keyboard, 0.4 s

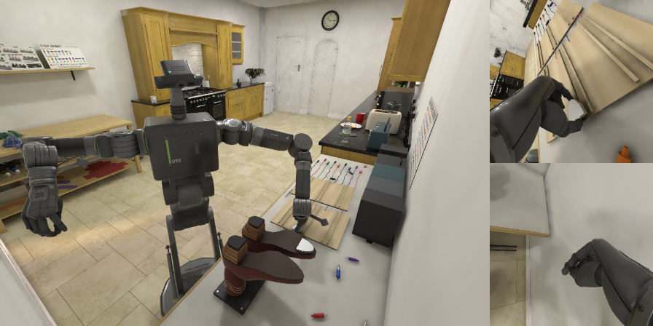R -552 469 515, -1 100 1, 36 2 -93, 0, tips 13 57 117, 24 44 123, 1 52 126, -12 51 122, -27 53 110. L 257 754 842, -20 97 12, -54 -1 -84, 25, tips 15 -19 124, 15 -75 125, 6 -44 72, -10 -40 64, -21 -39 58. Base. Camera 778, 0 44 90, 100 0 0

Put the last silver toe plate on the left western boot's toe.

R> thumb -2 -9 3 index 1 4 1 middle 0 2 1 L> a6 r45 s20 e5 l1 x15 thumb 1 -2 1 index 1 1 0 middle 0 0 -4 ring 0 0 -4 little 0 -1 -2
